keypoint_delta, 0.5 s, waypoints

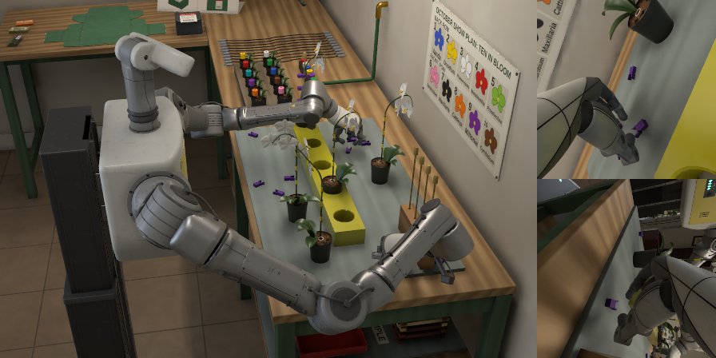R 300 1121 1356, 3 71 70, -100 0 5, 15, tips 16 29 122, 18 72 123, 7 47 81, -11 43 72. L 244 1122 1938, 10 92 38, -97 0 25, 13, tips 16 -30 122, 18 -72 123, 7 -47 80, -11 -43 72. Base. Camera 1163, -1 54 84, 100 2 0

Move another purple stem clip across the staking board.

R500500500t500500500i499500500m500500500r500500500 L496526491499501502507501496t500500500i500500500m500500500r500500501 B500500500
